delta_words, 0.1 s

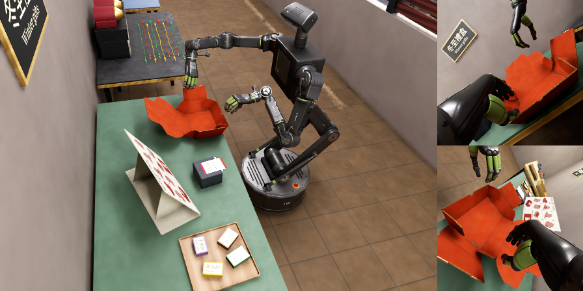R -138 1003 1571, -32 95 -8, 33 3 -94, 30, tips 15 25 124, 21 69 126, 4 69 125, -12 69 121, -27 71 110. L 94 1082 1451, -58 78 -23, 78 61 12, 30, tips 16 -24 124, 21 -69 126, 4 -69 126, -12 -69 121, -28 -71 109. Base. Camera 1198, 2 68 73, 100 -3 0

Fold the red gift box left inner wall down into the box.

R left 16 down 30 near 7 ccw 5 tipright 6 close 1t501499500i501500500m500500500r500500500l500500500 L left 2 down 1 away 8 tipaway 8 ccw 1 tipright 4 open 1t500500500i500500500m500500500r500500500l500500500 B500500500
